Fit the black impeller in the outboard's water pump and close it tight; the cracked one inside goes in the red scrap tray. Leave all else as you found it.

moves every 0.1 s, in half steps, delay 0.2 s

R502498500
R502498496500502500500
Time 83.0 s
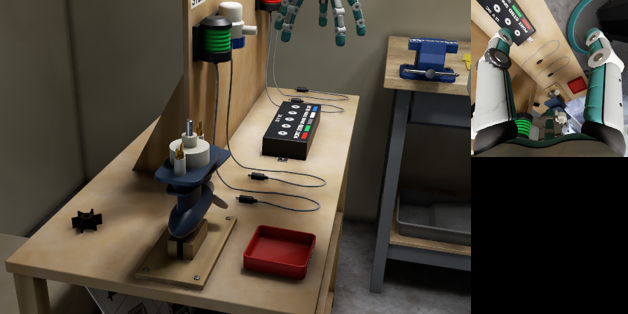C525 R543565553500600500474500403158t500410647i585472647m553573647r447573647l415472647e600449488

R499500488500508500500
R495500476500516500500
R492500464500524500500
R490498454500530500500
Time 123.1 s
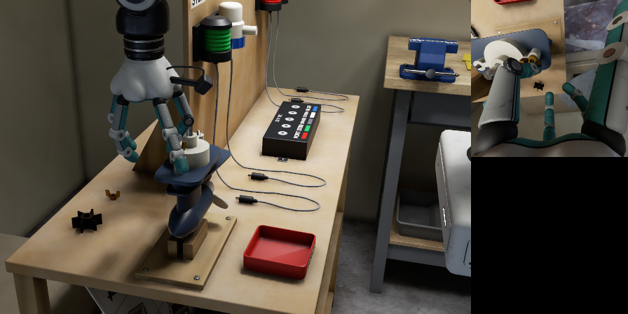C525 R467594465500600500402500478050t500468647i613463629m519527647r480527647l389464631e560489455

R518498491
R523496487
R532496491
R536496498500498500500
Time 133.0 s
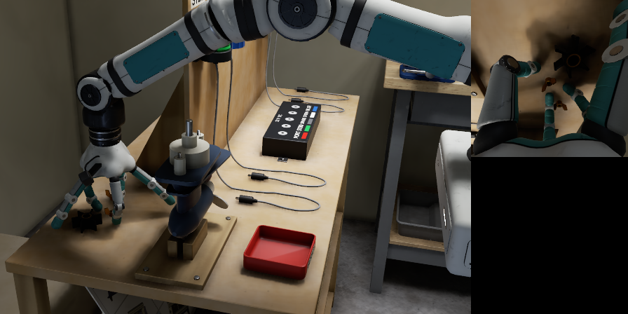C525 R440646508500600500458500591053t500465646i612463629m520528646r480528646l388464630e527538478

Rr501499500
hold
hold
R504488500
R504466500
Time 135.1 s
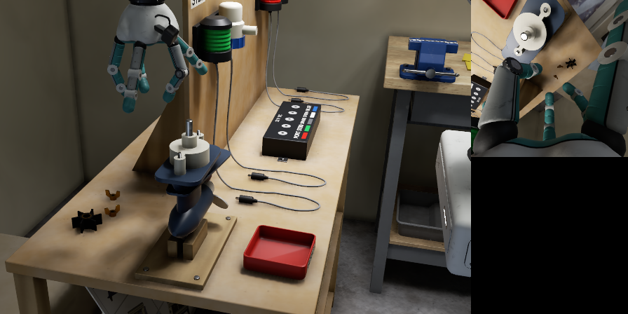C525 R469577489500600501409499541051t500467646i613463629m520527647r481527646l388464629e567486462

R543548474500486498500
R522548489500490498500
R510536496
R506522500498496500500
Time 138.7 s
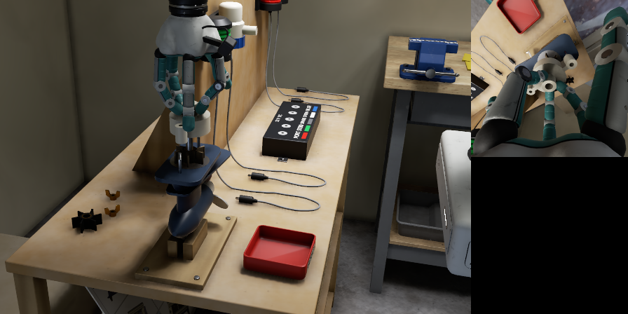C525 R482576480500600500403500526021t500482646i604466637m511515647r489516647l397467637e576481458

R454470492l507502504
R435504489i495502503l507502504
R425536489
R427558489i495501503l505501503
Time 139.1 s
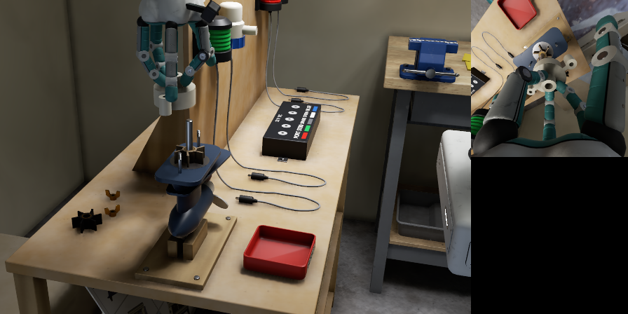C525 R472570479500600500403500526021t500482647i598468641m510514647r489516646l405469642e569484459

R435572489i496501502l505501503
R446578492
R454584494
R460590494i498501501
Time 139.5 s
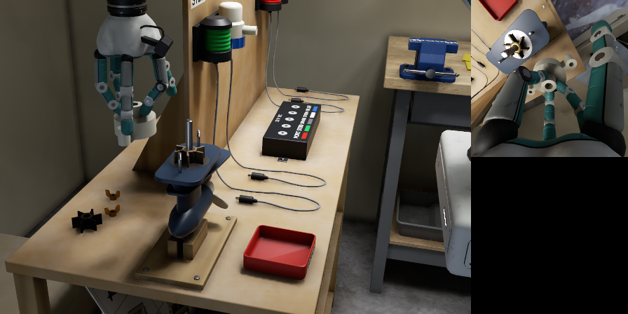C525 R457585476501600500403501526021t500482647i593470644m510514647r489516646l410470645e553494460

R466592494
R472594495
R478596499
R482596499
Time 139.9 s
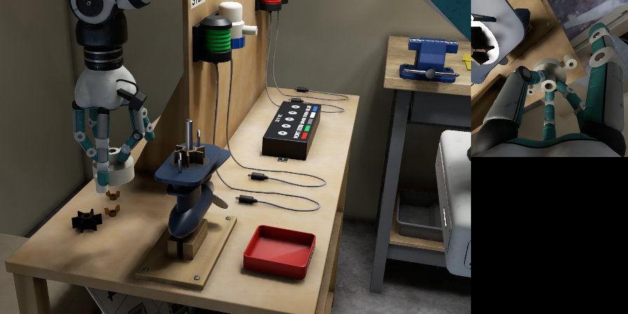C525 R448606474501600500403501526021t500482647i591471645m510514647r489516646l411471645e542505461

R488592499
R494586500
R498564500
R500542500
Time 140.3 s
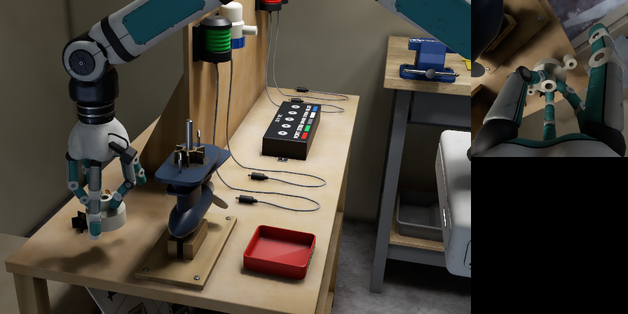C525 R445627474501600500403501526021t500482647i591471645m510514647r489516646l411471645e534516461

R502526502
R504516502
R504508502
hold
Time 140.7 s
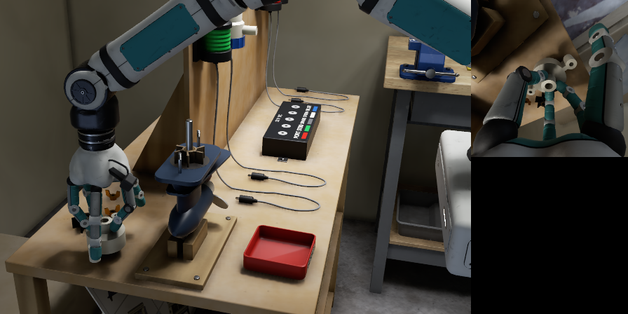C525 R444635474500600500403500526021t500482647i591471645m510514647r489516646l411471645e531519462

hold
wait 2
R502500500
R502504500i498500500m496493496r503493497
R502510502
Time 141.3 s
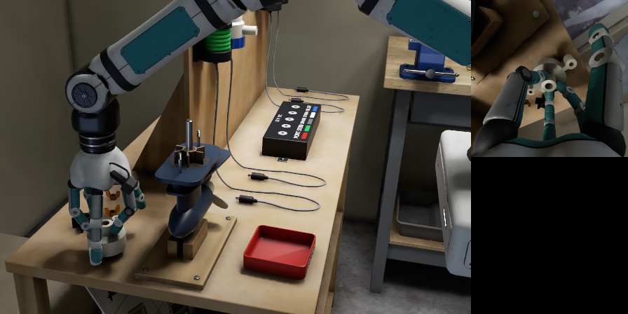C525 R444635474500600500403500526021t500482647i591471645m510514647r489516646l411471645e531520462

R502512502
R502510502
R502508502
hold
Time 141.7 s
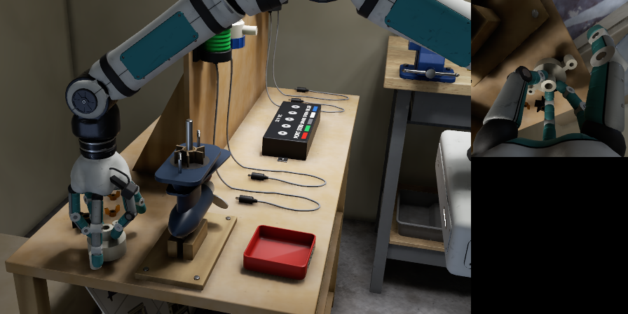C525 R444638474500600500403500526021t500482647i589471645m510514647r488516647l411471645e530521462

hold
R502498500
hold
Rt500507496m497495497r502495497
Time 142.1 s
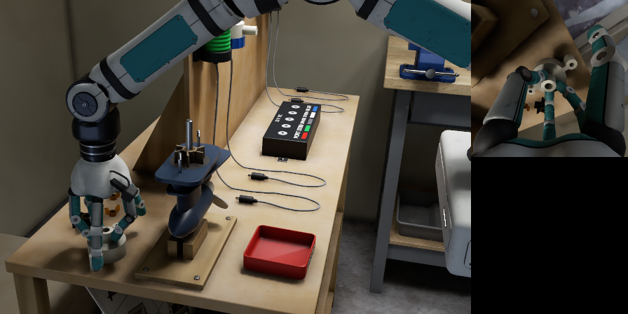C525 R444639474500600500403500526021t500482647i589471645m510514647r488516647l411471645e530522462

Rt500502499m499498499r501498499
Rt500499500m500501500r500501500
hold
Rt500499500m501501500r499501500
hold
Rt500497500i502500499m502503500r498502500l498500499
Rt500493500i509497496m504506500r496505500l491497495
Rt500490500i516495491m506508500r494508500l487496492
Rt500489500i513496492m507509500r493509500l487496492
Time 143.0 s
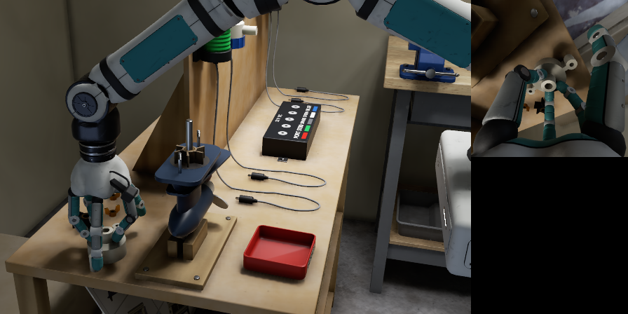C525 R444639474500600500403500526029t500478647i591470644m512518647r486519647l409470644e530522462

Ri513496491r496506500l487496491
Ri510497492r498503500l490497492
Ri508497493l491497493
Rl494498495
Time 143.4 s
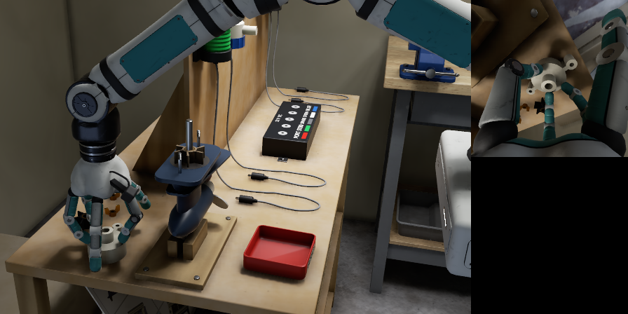C525 R444639474500600500403500526049t500467647i608465634m519526647r481527647l394465634e530522462

R502494502i503499498
R502478502
R504458502l499500499
R506430500500502500500
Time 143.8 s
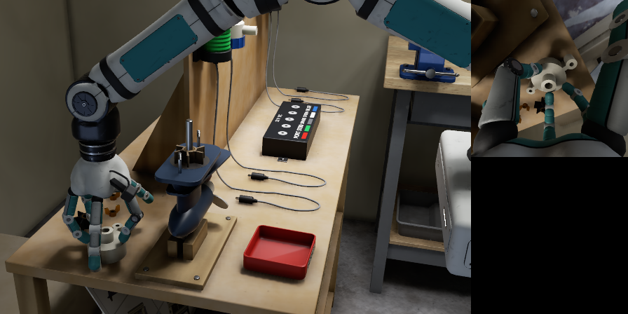C525 R444637474500600500403500526050t500467647i613463629m519527647r481527647l388463630e531521462

R508408498
R514398493500504500500
R524396489500504500500
R533398484500504500500
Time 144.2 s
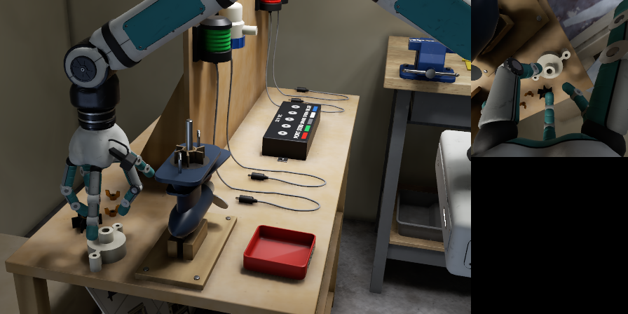C525 R446619473500600500404500528050t500467647i613463629m519527647r481527647l387463629e537511461

R543402484500506500500
R557412487500506498500
R572424493500506498500
R586442506500506500500
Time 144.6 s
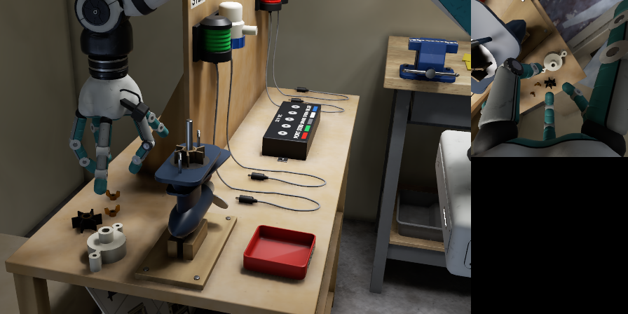C525 R455598470500600500405500532050t500467647i613463629m519527647r481527647l387463629e549497458

R593460524500506500500
R588486542
R574506553500504498500
R550516548
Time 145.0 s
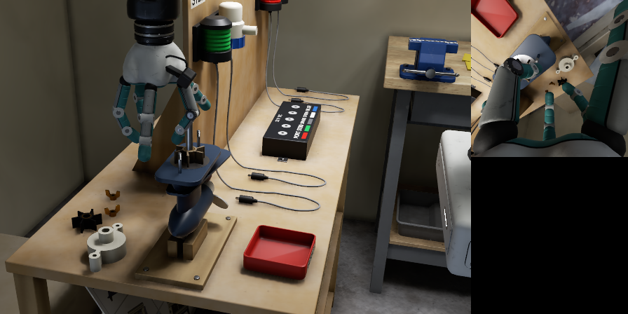C525 R474589474499600500406499535050t500467647i613463629m519527647r481527647l387463629e566486458

R530516535
R517512519
R508508510
hold
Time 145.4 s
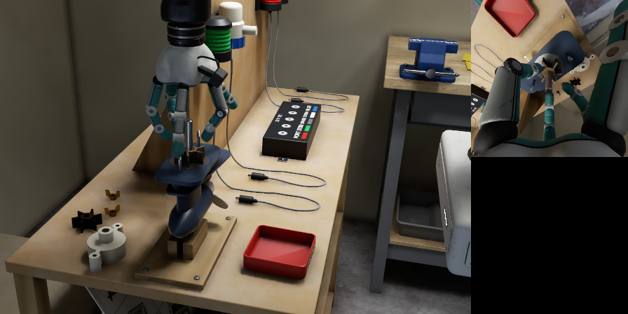C525 R481593482500600500407500536050t500467647i613463629m519527647r481527647l387463629e570484460

hold
hold
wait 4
R502512502498502500500t500504500m497496500r502497500
R502524502t500506500m497495500r503496500
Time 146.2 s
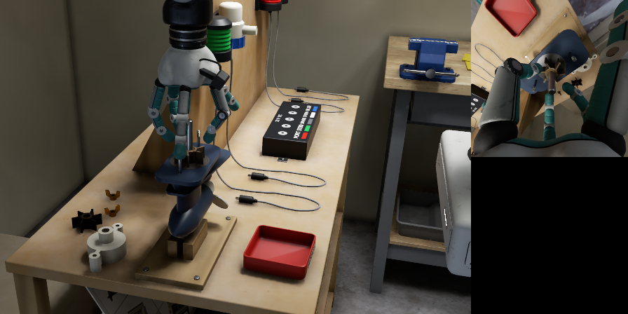C525 R482594482500600500407500536050t500467647i613463629m519527647r481527647l387463629e570484460

R502530502m497495500r503496500
R502528502t500506500m496495500r503496500
R502518502t500506500m496495500r503496500
R502508502t500506500m496495500r503496500
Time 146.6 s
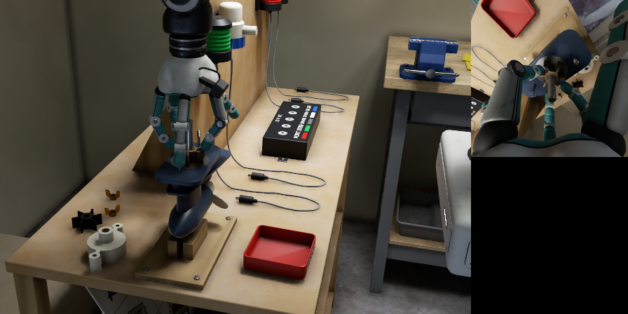C525 R482599482500600500407500537040t500472647i613463629m517522647r483523647l387463629e567486461

Rt500506500m496495500r503496500
Rt500506500m496495500r503496500
Rt500506500m496495500r503496500
Rt500501499m499498499r503495500
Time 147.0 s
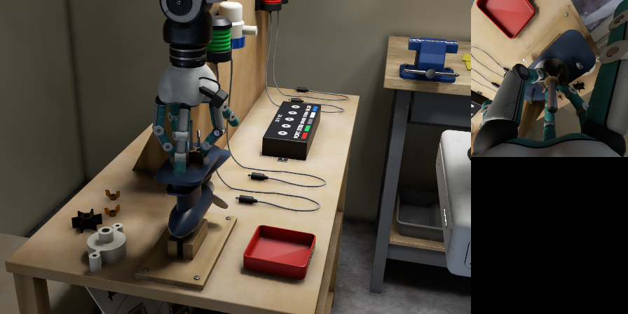C525 R481601482500600500407500537027t500479647i613463629m512517647r486519647l387463629e566486461

Rr503495500
Rr503495499
Rr504495500
Rr504496499
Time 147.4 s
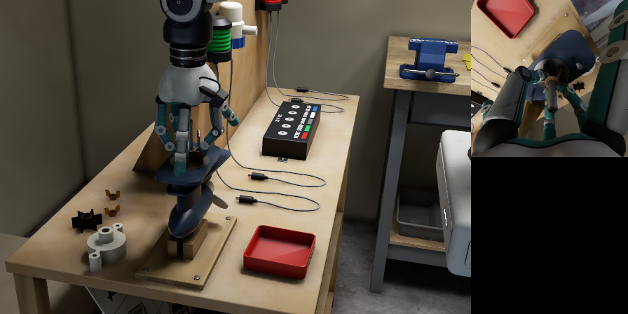C525 R481601482500600500407500537022t500480647i613463629m511516648r489514647l387463629e566486461

Rr503496500
Rr504495499
Rt500503499m498498499r501498499
R502496500t500506497i497501503m496495497r502496497l503501503
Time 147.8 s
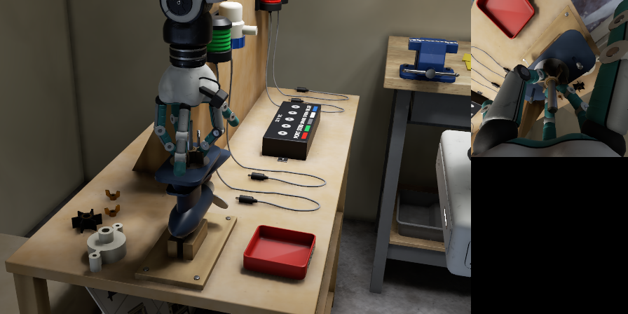C525 R481601482500600500407500537020t500479647i613463629m512516647r493511647l387463629e566486461

R502486500t500507497i494502505r502496497l506502505
R502474502t500507497i494502505m496495497r503495497
R504452502i494502505l506502505
R502432502i494502505l506502505
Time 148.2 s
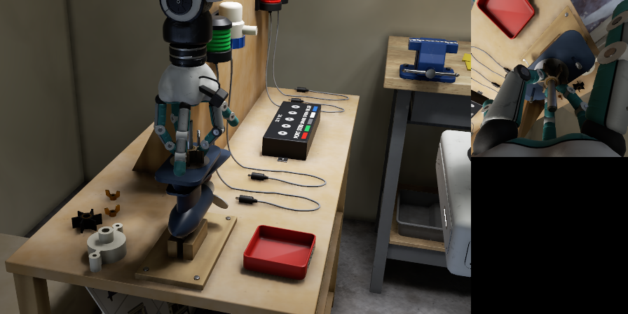C525 R481599482500600500407500537018t500480647i609464633m511515647r493510647l391465632e568485461

R502420502i494502505l506502505
R504418500i494502504l506502504
R510426500l506502504
R520442497
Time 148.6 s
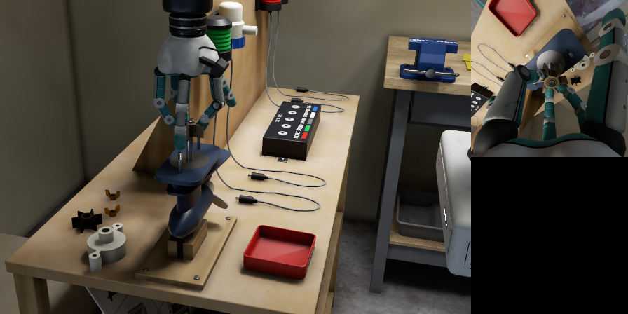C525 R482584482500600500407500537018t500480647i602467638m511515647r493510647l397467638e574482459

R536478492i496501502m497495498l506502503
R552516488i495502503
R561552487
R565576485
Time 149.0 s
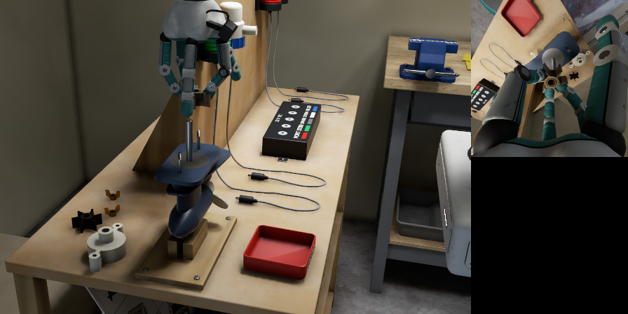C525 R487576481500600500407500537018t500480647i598468640m511515647r493510647l404469641e582479457

R563586485
R561590485
R559592487
R557592487
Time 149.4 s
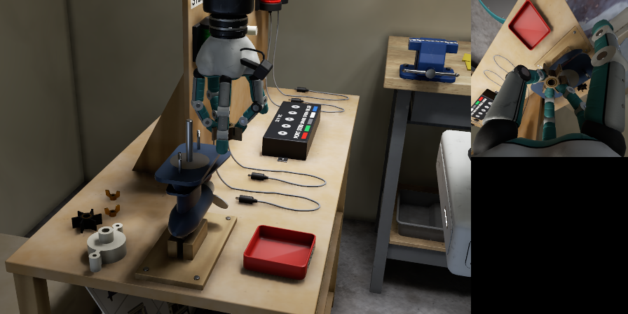C525 R500593477500600500407500537018t500480647i595469643m511515647r493510647l406470642e585478456

R553592488
R552594488
R550592490
R544584492
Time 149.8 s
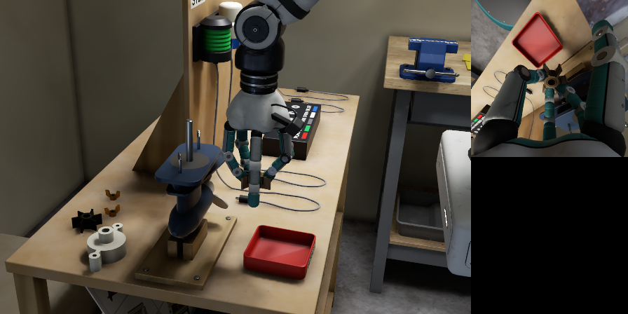C525 R512614474500600500407500537018t500480647i594469643m511515647r493510647l406470642e581480457

R534564494
R522544495
R512526497
R506514500
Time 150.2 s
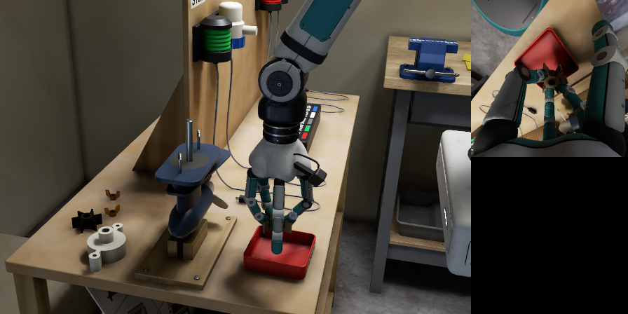C525 R521631472500600500407500537018t500480647i594469643m511515647r493510647l406470642e573483459

R504504502
hold
hold
hold
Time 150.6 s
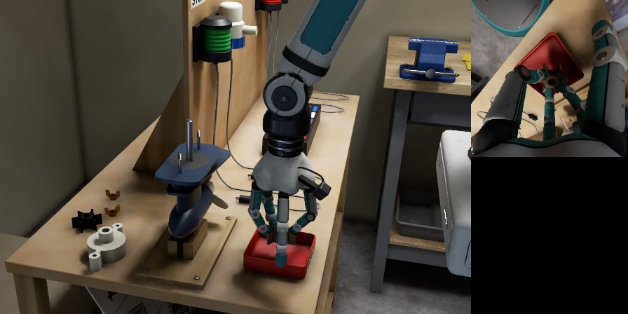C525 R521634472500600500407500537018t500480647i594469643m511515647r493510647l406470642e571484460

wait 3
R502502500
R500508498
R500516498
R500524500
R502530502
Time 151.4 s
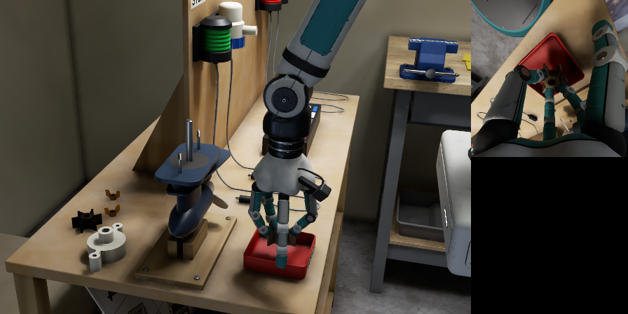C525 R521636472500600500407500537018t500480647i594469643m511515647r493510647l406470642e569485460

R502532502
R502524502
R502512502
R504504500
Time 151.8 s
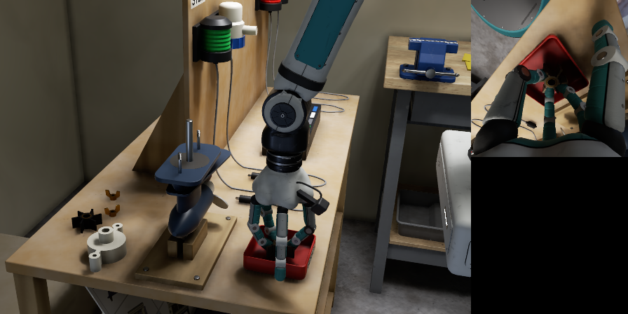C525 R521643472500600500407500537018t500480647i594469643m511515647r493510647l406470642e563488462

hold
hold
hold
Rt500503499m499497499r502498499
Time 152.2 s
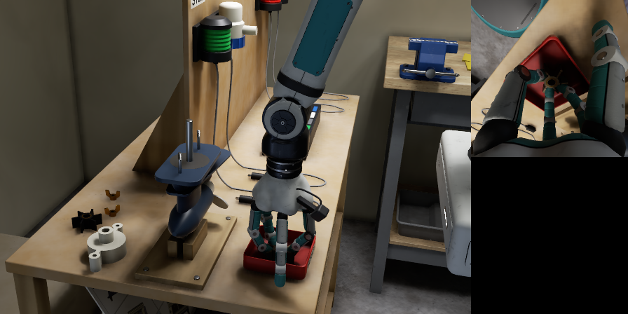C525 R521644472500600500407500537018t500480647i594469643m511515647r493510647l406470642e562488462

Rt500501500m499500500r500499500
Rt500499500m500501500r500501500
Rm500501500r499501500
Rt500499499m501501499
Rt500499500r499501500
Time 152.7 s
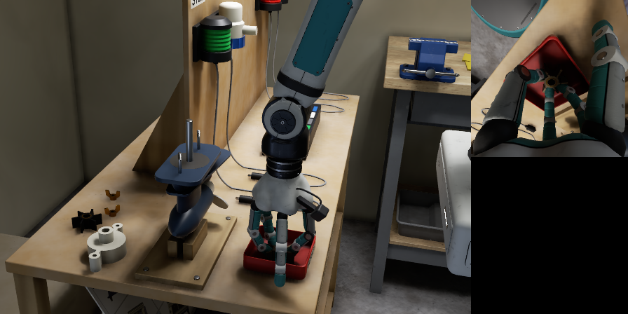C525 R521644472500600500407500537020t500479647i594469643m511516647r492511647l406470642e562488462

Rt500495500i501500499m503504500r497505500l499500499
Rt500492500i509497494m505506500r493510499l491497494
Rt500490499i513496491m506508500r491513499l486495491
Rt500490500i512496491m506508500r491512500l486495491
Rt500494500i510497493l492497495
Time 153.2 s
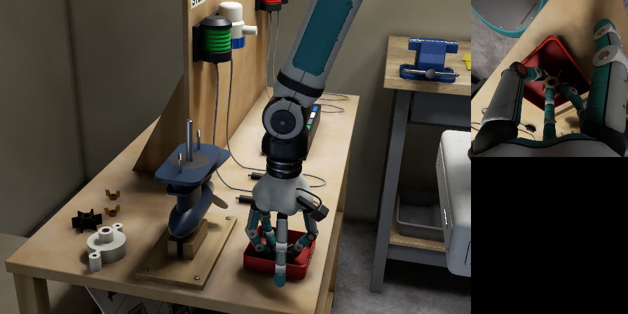C525 R521644472500600500407500537036t500471647i601467639m515521647r487518646l400467638e562488462

Rt500498500i507498495l494498495
Rt500501500i505498496l496499496
hold
R502488502l496499496
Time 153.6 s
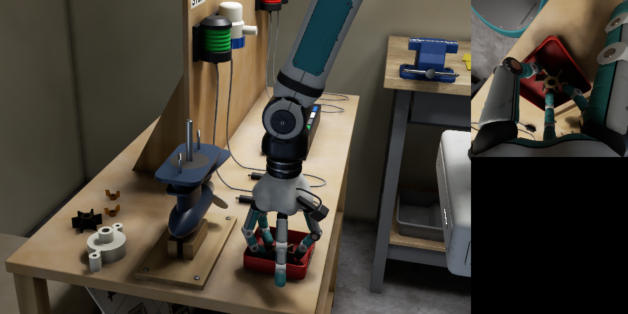C525 R521644472500600500407500537050t500466647i612464630m519527647r481526647l390464632e562488462

R502470502i502499498l496499496
R502444502l496499496
R500418502
R496402506500502500500i501500499
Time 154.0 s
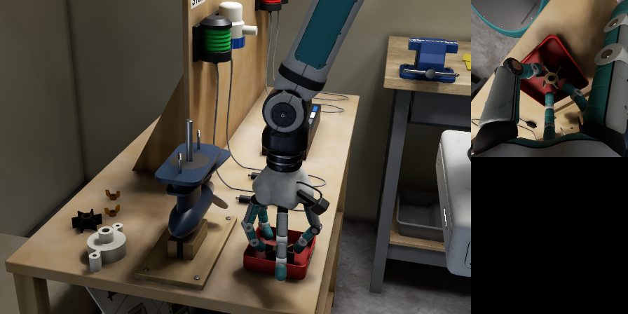C525 R521637472500600500407500537050t500467647i612463630m519527647r481526647l391465632e568485460

R492396510
R485396515500502500500
R477398519500504500500
R469402525
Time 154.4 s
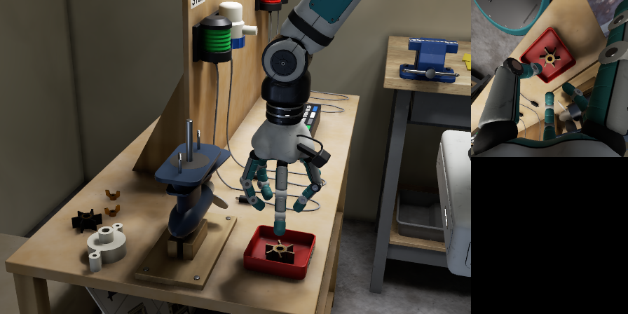C525 R519615474499600500408499538050t500467647i613463629m519527647r481526647l391465633e587478456

R459406530500502498500
R448416536500504498500
R436428541500504500500
R424444543500504500500
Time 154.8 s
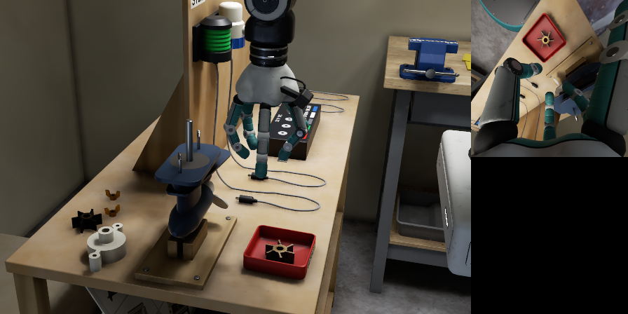C525 R510594480500600500409500541050t500467647i613463629m519527647r481526647l391465633e592477455

R414460544500504500500
R406478544500504500500
R404496542
R404512536502504502500
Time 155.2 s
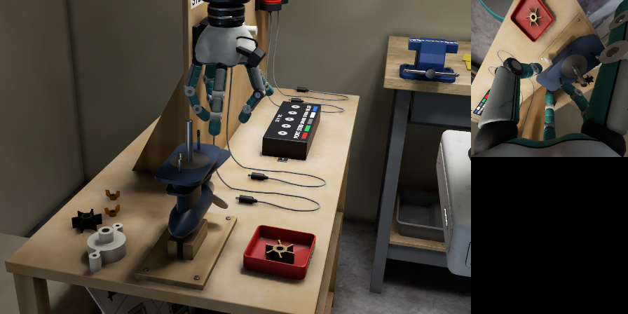C525 R491585489501600500410501544050t500467647i613463629m519527647r481526647l391465633e579481460

R403524530502504502500
R405534526500504502500
R407542522500504502500
R411552518500504502500
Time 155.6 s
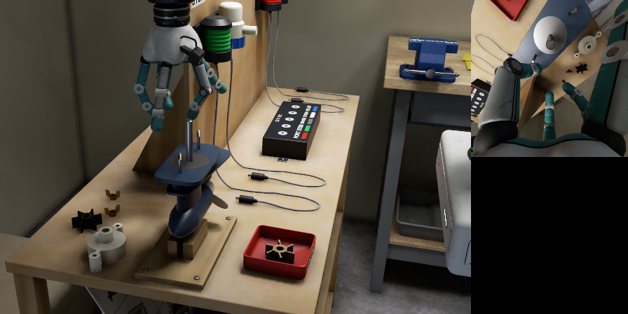C525 R469590497501600500411501546050t500467647i613463629m519527647r481526647l391465633e559491467

R415560514
R420566510500504502500
R426572505
R430578503500502504500
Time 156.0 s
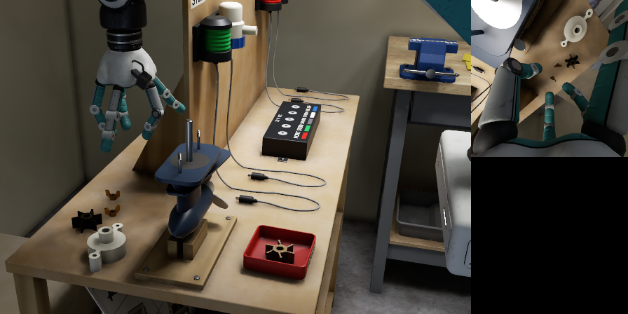C525 R449603500501600500413501549050t500467647i613463629m519527647r481526647l391465633e541508471

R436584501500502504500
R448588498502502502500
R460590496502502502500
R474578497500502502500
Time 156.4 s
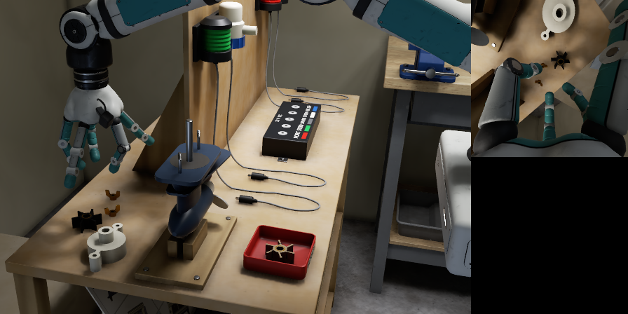C525 R435622500501600500413501550050t500467647i613463629m519527647r481526647l391465633e529529473

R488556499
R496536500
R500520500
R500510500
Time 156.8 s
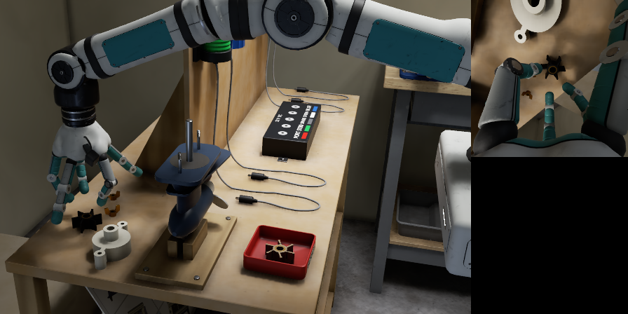C525 R431636500501600500414501551050t500467647i613463629m519527647r481526647l391465633e525542474

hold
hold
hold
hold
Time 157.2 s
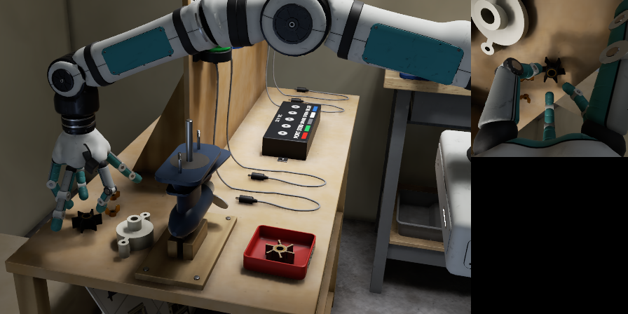C525 R431637499500600500414500551050t500467647i613463629m519527647r481526647l391465633e524543474

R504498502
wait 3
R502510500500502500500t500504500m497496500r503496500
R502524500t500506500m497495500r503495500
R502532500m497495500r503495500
